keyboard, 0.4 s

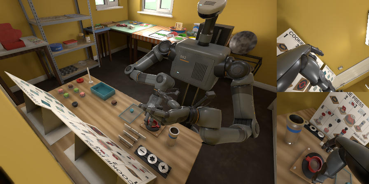R 99 577 494, 3 100 0, -59 1 -81, 86, tips 16 -5 124, 28 97 125, 6 97 125, -13 40 67. L 54 315 353, -78 -16 60, 61 1 79, 69, tips 17 12 122, 29 -103 124, 6 -44 76, -13 -40 68. Base. Camera 647, 1 62 79, 100 -2 0

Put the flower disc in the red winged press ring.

R> a75 r30 w20 e8 j2 L> d11 f59 s17 k14 q1 l17 x25 thumb 0 -15 -1 index 0 14 -10
